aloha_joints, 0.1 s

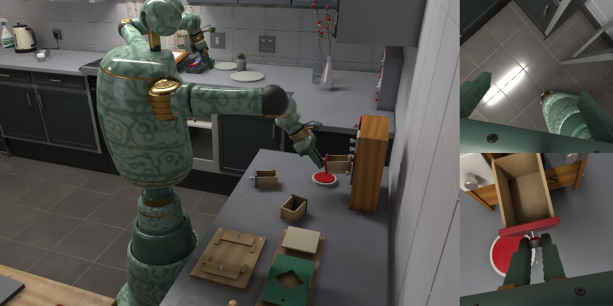R joints 102 32 -124 96 -152 84 -88, 577 -262 109, 50 -37 -78, -60 -80 0, 14. L joints 54 113 -33 129 132 -90 52, 330 438 327, 34 -1 -94, -1 -100 1, 110. Torso joints 384. Base. Camera -78 -1383 807, 24 86 -46, 96 -28 -2
[0.939, 1.968, -0.582, 2.252, 2.296, -1.576, 0.900, 1.00, 1.773, 0.562, -2.171, 1.677, -2.659, 1.464, -1.531, 0.13, 0.384, 0.000, 0.000, 0.000]

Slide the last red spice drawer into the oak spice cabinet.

[0.941, 1.969, -0.583, 2.252, 2.296, -1.575, 0.899, 1.00, 1.759, 0.563, -2.165, 1.627, -2.646, 1.429, -1.554, 0.00, 0.384, 0.000, 0.000, 0.000]
